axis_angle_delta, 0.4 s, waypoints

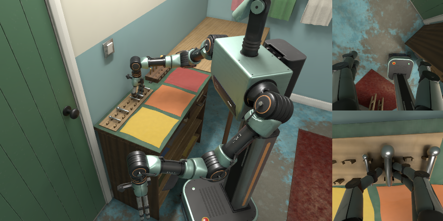R 436 -548 831, 0 0 -100, -65 -76 0, 23, tips 0 -20 146, 12 19 147, -12 20 147. L 545 237 894, 0 0 -100, 0 -100 0, 126, tips 0 75 145, 12 -74 147, -12 -74 147. Base. Camera 581 764 1828, -19 -73 -66, -97 24 1

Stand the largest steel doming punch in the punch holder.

right position: 0.0 0.0 0.0; rotation: 0.01 -0.60 0.80 0.2; gripper: 1.0; thumb: 0.0 0.9 0.0; index: 0.0 -0.3 0.0; middle: 0.0 -0.5 0.0
left position: 0.0 0.0 0.0; rotation: -0.73 -0.68 -0.01 0.1
base: 0.0 0.0 0.0
